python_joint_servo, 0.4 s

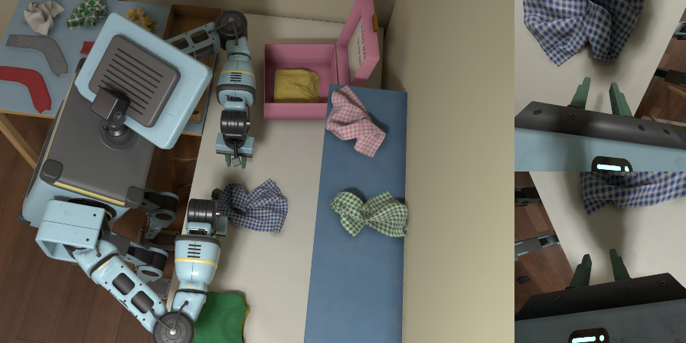R joints 111 41 -84 134 85 -91 3, 356 -123 875, 1 7 -100, 100 0 1, 34. L joints 123 41 -96 127 89 -79 -5, 396 119 875, 1 -12 -99, -100 1 -1, 36. Torso joints 366. Base. Camera 578 -639 2399, -7 43 -90, 99 13 -1
right.servo_j([1.944, 0.707, -1.469, 2.340, 1.482, -1.580, 0.052])
right.gripper.move(0.034)
left.servo_j([2.140, 0.712, -1.676, 2.213, 1.552, -1.371, -0.083])
left.gripper.move(0.036)
torso.move(0.366)
base.move(0.000, 0.000, 0.000)

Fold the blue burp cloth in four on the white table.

right.servo_j([1.917, 0.538, -1.537, 2.282, 1.398, -1.580, 0.167])
left.servo_j([2.140, 0.804, -1.681, 2.258, 1.549, -1.387, -0.129])
left.gripper.move(0.032)
torso.move(0.368)
